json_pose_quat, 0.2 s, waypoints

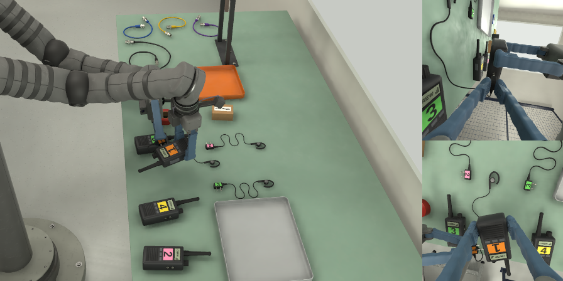R 621 -275 905, 2 11 -99, 26 -96 -10, 54. L 558 -224 898, -2 -99 -12, -6 -12 99, 8. Camera 403 -1320 1911, 20 71 -68, 97 -22 6
{"right": {"position": [0.621, -0.275, 0.905], "rotation": [0.055, -0.990, -0.132, -0.019], "gripper": 0.054}, "left": {"position": [0.558, -0.224, 0.898], "rotation": [0.665, 0.747, -0.027, 0.013], "gripper": 0.008}}

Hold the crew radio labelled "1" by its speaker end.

{"right": {"position": [0.621, -0.276, 0.905], "rotation": [0.055, -0.990, -0.132, -0.018], "gripper": 0.044}, "left": {"position": [0.560, -0.230, 0.898], "rotation": [0.664, 0.747, -0.026, 0.013], "gripper": 0.000}}
